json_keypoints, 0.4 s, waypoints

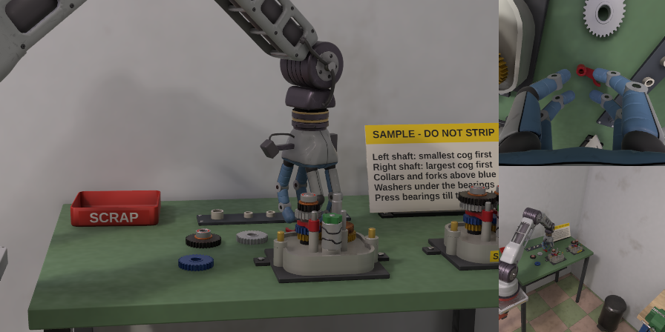R 862 311 34, 0 1 -100, -43 90 1, 31, tips 18 -23 147, 18 24 146, -18 19 146, -18 -19 145. Camera 581 -983 406, 14 97 -21, 99 -14 0
{"arm": {"points": [862.2, 310.2, 154.2, 872.9, 288.0, 34.0, 850.9, 334.2, 34.4], "thumb": [18.0, -23.2, 146.7], "index": [18.4, 23.9, 146.2], "middle": [-18.4, 19.1, 145.5], "ring": [-18.4, -18.9, 145.4]}}

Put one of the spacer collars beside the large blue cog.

{"arm": {"points": [872.2, 275.5, 230.1, 884.1, 255.0, 109.9, 860.0, 298.0, 110.3], "thumb": [18.0, -22.2, 146.8], "index": [18.4, 22.6, 146.2], "middle": [-18.4, 22.1, 145.8], "ring": [-18.4, -21.5, 146.0]}}
